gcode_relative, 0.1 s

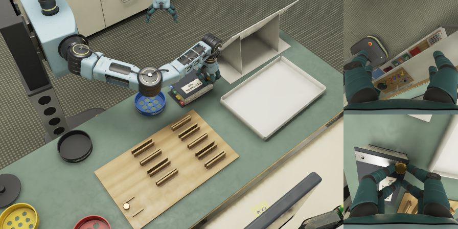R 564 -390 78, 0 0 -100, 39 -92 0, 19, tips 18 -17 130, 19 18 131, -19 7 127, -19 -6 127. L 570 49 106, 0 1 -100, 88 -48 -1, 112, tips 19 72 127, 19 -72 127, -19 -72 127, -19 73 127. Base. Camera -91 -1235 1297, 28 51 -81, 87 -49 0

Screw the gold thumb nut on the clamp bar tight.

T1 G91 G1 X0.6 Y3.9 Z-0.1 A0.2 B-0.1 C-11.8 S3.2
T1 M100 (thumb) -0.5 -1.1 1.0
T1 M100 (index) 0.0 1.1 0.8
T1 M100 (middle) 0.0 1.1 1.0
